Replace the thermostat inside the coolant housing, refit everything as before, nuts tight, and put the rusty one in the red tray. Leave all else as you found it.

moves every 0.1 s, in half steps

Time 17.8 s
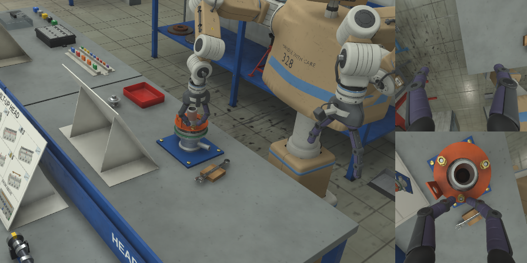C532 R508706588498598518598499518019t500481646i500518647e513607623 L586645463500600500450500586126t500575646i500426647e636572490

R502518502
hold
hold
hold
Rt500505500i500494500
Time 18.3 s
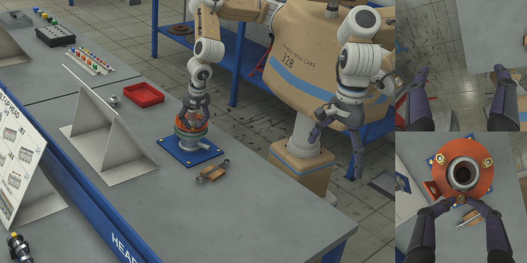C532 R508707588497598517598499518019t500482646i500517647e513609622 L587645463500600500450500586126t500575646i500426647e636572490

R501500504
Rt500506500i500494500
Rt500501499i500498499
Rt500508496i500487494
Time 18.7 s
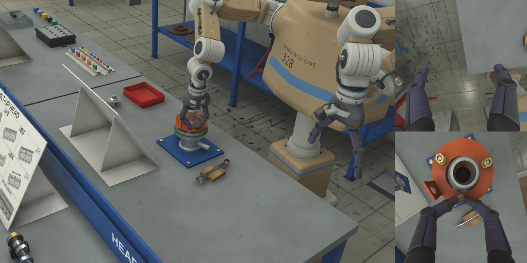C532 R508707588498598517598499518011t500486646i500513647e513609622 L587645463500600500450500586126t500575646i500426647e636572490

Rt500514493i500478489
Rt500519490i500471484
R501500504500496502500t500517492i500474486
R501500504498490502500t500511496i500482492
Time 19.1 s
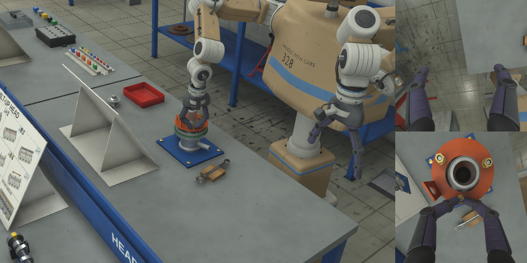C532 R508707588497598517598500519007t500488645i500511646e513609622 L586645463500600500450500586126t500575646i500426647e636572490

R501500504498486500500t500509497i500485494
R501500504500482500500t500511495i500482492
R501500504500472500500t500514494i500478490
R501500504500464500500t500516492i500475487
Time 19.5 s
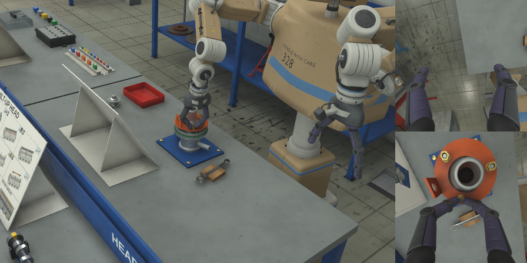C532 R508707588495599516595500532007t500488645i500512646e513608623 L586645463500600500450500586126t500575646i500426647e635572490

R501500504500462500500t500518491i500473485
R501500504500462500500t500520490i500470483
R501500504500460500500
R501500504500460500500t500519490
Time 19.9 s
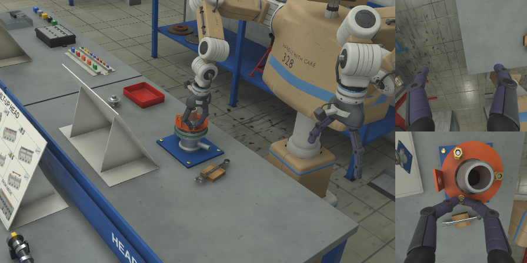C532 R508707588491599514582500557006t500488645i500512646e513606623 L587645463500600500450500586126t500575646i500426647e635572490

R501500504500462500500
R501500504500460500500
R501500504500460500500
R501500504500462500500
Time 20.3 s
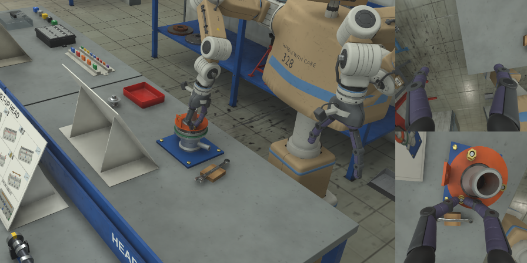C532 R508707588487599511563500577006t500488645i500511646e514605624 L587645463500600500450500586126t500575646i500426647e635572490

R499500504500476500500
R499500504
hold
hold
Rt500510496i500484493
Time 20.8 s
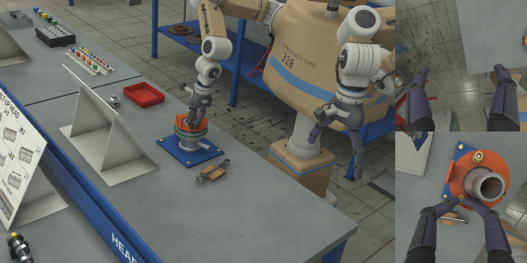C532 R508707588486599510555499583007t500488645i500512646e514604624 L587645463500600500450500586126t500575646i500426647e635572490

R499498504t500499500i500499500
Rt500498500i500502500
R499496504t500496500i500504500
R499480504t500491500i500509500
R502460500498496498500i500510500
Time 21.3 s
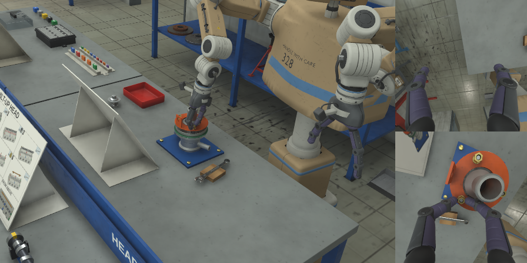C532 R508706588486599510555500583017t500483645i500516646e514603624 L586645463500600500450500586126t500575646i500426647e635572490

R504444489498486491500t500494501i500507501
R507440475495474487500
R506440469493466482500
R507446467491462482500
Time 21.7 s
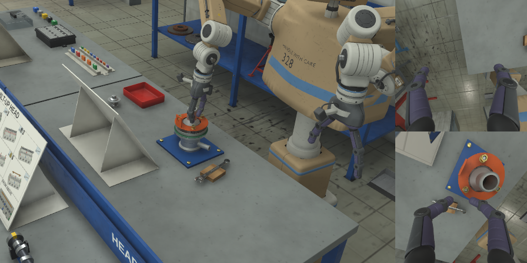C532 R509694583493600505541498591030t500477646i500524647e515596628 L587645463500600500450500586126t500575646i500426647e636572490

R503458474493470486500
R503472484494480491500
hold
R502494500
